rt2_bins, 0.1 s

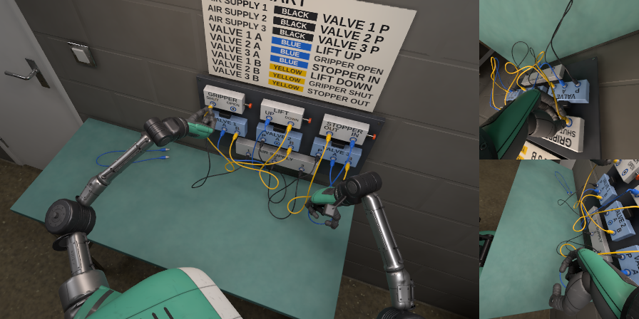R 526 -205 222, -23 -21 -95, 45 84 -30, 13, tips 17 27 107, 18 67 108, 6 44 74, -10 41 66, -21 40 59. L 717 225 339, 100 0 0, 0 59 81, 0, tips 15 -41 125, 24 -59 125, 6 -49 125, -10 -41 60, -21 -41 54. Base. Camera 45 -133 1104, 56 21 -80, 34 -94 -1

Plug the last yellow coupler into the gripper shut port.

0 128 128 128 128 128 128 220 128 128 128 128 128 128 128 128 128 128 128 128 128 128 128 130 128 128 128 128 128 255 128 128 128 128 128 128 128 128 128 128 128 128 128 128 128 128 128 128
